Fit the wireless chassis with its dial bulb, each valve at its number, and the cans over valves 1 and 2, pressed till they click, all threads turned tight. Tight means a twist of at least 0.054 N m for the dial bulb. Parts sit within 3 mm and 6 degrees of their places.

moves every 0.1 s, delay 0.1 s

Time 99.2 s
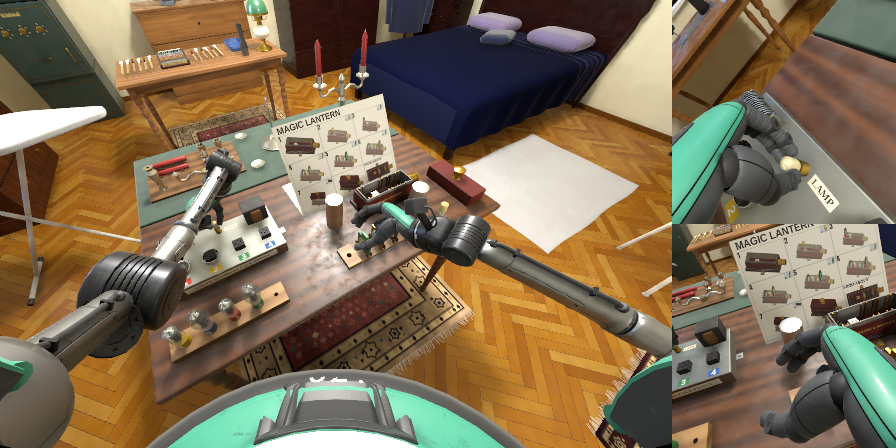C551 R518609329426567503504500600052t515513624i524580625m506580625r490540566l479539560e613577248 L412640362501600500597499523011t515468624i524442626m507441626r490460567l479461559e431583285 E500550

Li500505500
Lt500499500i500503500m500502499
Lt501490498i499504498m499507498r500500498l500500499
Lt501485496i498506497m499509497r500500497l500500497
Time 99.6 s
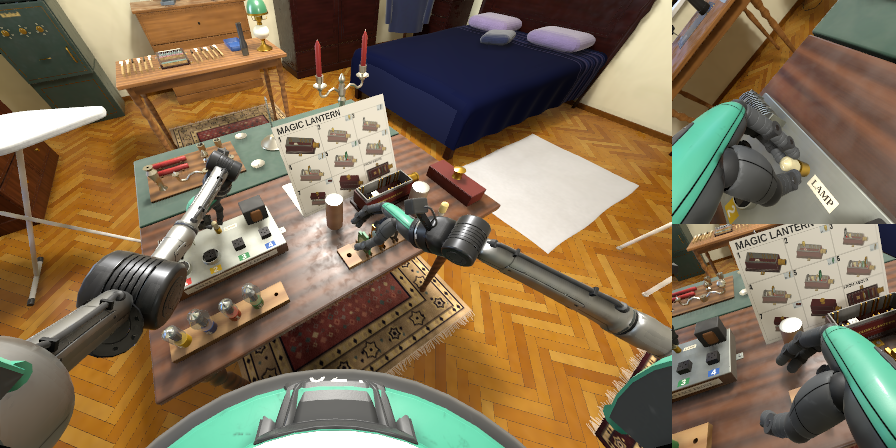C551 R518609329426567503504500600052t515513624i524580625m506580625r490540566l479539560e613577248 L412640362501600500597499523010t515468624i524445626m507441625r490460567l479461559e432583285 E500550

Lt501488496l501500497
L499503503500515500500t501487495i498507497m500509496r500500497
L499503502500539500500t501485495i498508497m500510496r500500497l501499498e472527460
L499503502501554500500t501484494l500500498
